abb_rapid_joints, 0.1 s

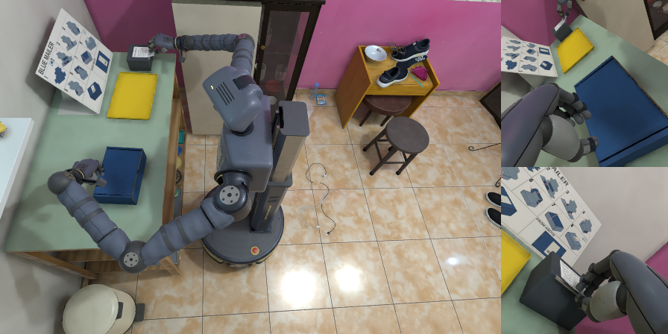R joints 124 102 -144 76 27 17 47, 499 -694 87, 64 -18 -75, 76 4 64, 1, tips 15 41 123, 21 57 125, 4 56 125, -13 53 122, -27 55 110. L joints 77 32 -65 81 103 -77 -46, 570 80 158, 3 -3 -100, 2 100 -3, 26, tips 15 -26 125, 21 -67 125, 4 -67 125, -12 -67 121, -28 -70 109. Torso joints 604. Base. Camera 88 562 1184, -8 -47 -88, -100 1 8
T_ROB_R: MoveAbsJ [124.1,101.8,-143.6,76.3,27.3,16.8,46.9], vmax, fine, tool0;
T_ROB_R: g_MoveTo 1.2;
T_ROB_R: Set_thumb [14.8,40.5,122.7];
T_ROB_R: Set_index [21.2,57.2,124.6];
T_ROB_R: Set_middle [3.8,56.2,124.9];
T_ROB_R: Set_ring [-12.7,52.5,121.9];
T_ROB_R: Set_little [-27.4,54.7,109.6];
T_ROB_L: MoveAbsJ [77.5,32.4,-65.1,81.1,103.1,-77.4,-46.3], vmax, fine, tool0;
T_ROB_L: g_MoveTo 26.3;
T_ROB_L: Set_thumb [15.0,-25.9,124.7];
T_ROB_L: Set_index [20.8,-67.3,125.1];
T_ROB_L: Set_middle [4.2,-67.2,125.0];
T_ROB_L: Set_ring [-12.1,-67.5,121.3];
T_ROB_L: Set_little [-27.7,-70.2,109.0];
Set_torso [603.9];
Set_base [0.0,0.0,0.0];

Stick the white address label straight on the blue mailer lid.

T_ROB_R: MoveAbsJ [122.8,101.4,-142.1,76.4,26.8,16.5,47.9], vmax, fine, tool0;
T_ROB_R: g_MoveTo 0.0;
T_ROB_R: Set_thumb [15.8,47.5,120.7];
T_ROB_R: Set_index [21.1,52.0,123.2];
T_ROB_R: Set_middle [3.8,53.2,123.9];
T_ROB_R: Set_ring [-12.6,51.8,121.8];
T_ROB_R: Set_little [-27.4,54.8,109.5];
T_ROB_L: MoveAbsJ [77.5,32.4,-65.1,81.0,103.1,-77.4,-46.3], vmax, fine, tool0;
T_ROB_L: g_MoveTo 25.9;
T_ROB_L: Set_thumb [15.0,-26.8,123.9];
T_ROB_L: Set_index [20.8,-67.5,125.2];
T_ROB_L: Set_middle [4.2,-67.1,125.0];
T_ROB_L: Set_ring [-12.1,-67.4,121.4];
T_ROB_L: Set_little [-28.0,-70.9,109.0];
